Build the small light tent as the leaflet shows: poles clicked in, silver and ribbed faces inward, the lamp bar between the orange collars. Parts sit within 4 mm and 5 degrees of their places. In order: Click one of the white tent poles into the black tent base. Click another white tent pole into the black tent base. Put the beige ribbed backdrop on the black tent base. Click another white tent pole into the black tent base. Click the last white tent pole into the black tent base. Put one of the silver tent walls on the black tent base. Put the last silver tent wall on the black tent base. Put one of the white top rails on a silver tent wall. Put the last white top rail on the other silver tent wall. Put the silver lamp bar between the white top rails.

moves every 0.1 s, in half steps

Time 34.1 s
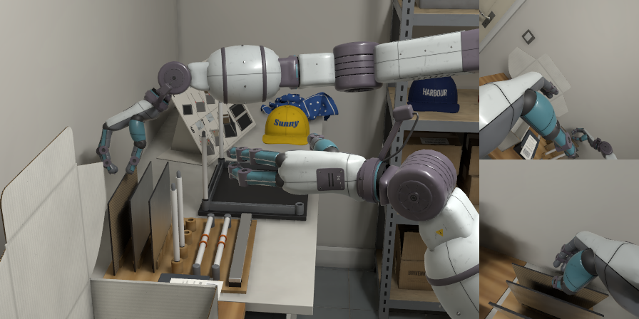C523 R426671646494592462401498510021t521537653i534579655m509579654e569617667 L513609515459510591591495541119t521513652i530370654m506370654e631691450

R499538498499500498500t500505500i500494500m500495500
R501554497i500493499
R500546500t500504500i500493499m500495500
R501530502t500504500i500494500m500495500
Rt500504500m500495500
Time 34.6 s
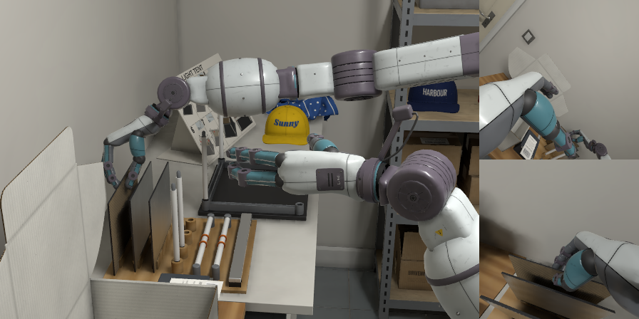C523 R426681646495592461401499510006t522544653i534569655m509571655e568622663 L513609515459510591591495541119t521513652i530370654m506370654e631691450

Rt500504500i500495500m500495500
Rt500504500m500495500
Rt500501500i499498500m500499500
Rt501509497i498496498m500497498
Rt502518493i497492496m499494496
Rt503523491i497489495m499491495
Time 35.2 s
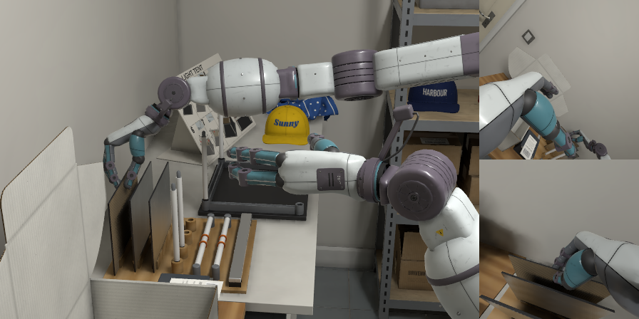C523 R426681646495592461401498510000t522547653i533567655m509567654e568622663 L513609515459510591591495541119t521513652i530370654m506370654e631691450

hold
Ri498488495m499490495
hold
R500480500t502521492
R500448500e501472518
R501416513e506458529
R508404537e510454536
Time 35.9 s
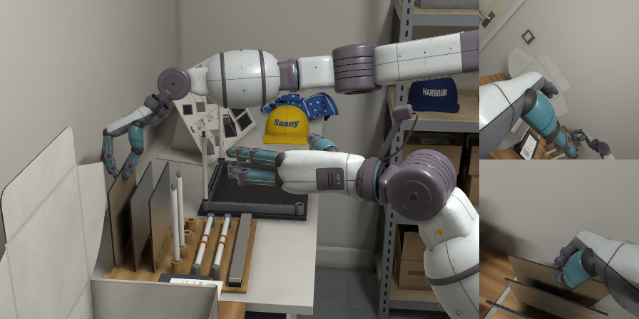C523 R426672646494592461401498510000t521548653i534566654m509567654e569617667 L513609515459510591591495541119t521513652i530370654m506370654e631691450

R514406559501500502500e515460537
R514406571e517460536
R514404573499502503500
R514412573
R515410572
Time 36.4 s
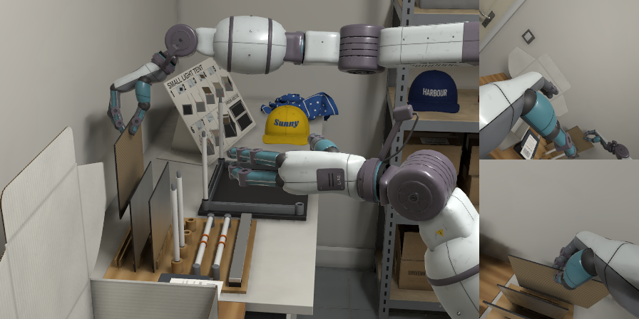C523 R429650663492592462401497511000t521548653i534566654m509567654e573608676 L513609515459510591591495541119t521513652i530370654m506370654e631691450

R516408574501500502500
R522418580501502502500
R529428587
R538438594e524464532
R546454596e529470534
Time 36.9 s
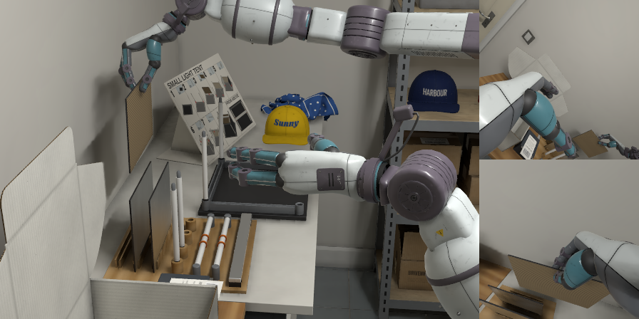C523 R436630684491592462401495512000t521548653i534566654m509567654e577598682 L513609515459510591591495541119t521513652i530370654m506370654e631691450

R552472599500502500500e537484538
R557488599e543496537
R563508597e550504540
R565522594500500500500e551510542
R568532590e552514541
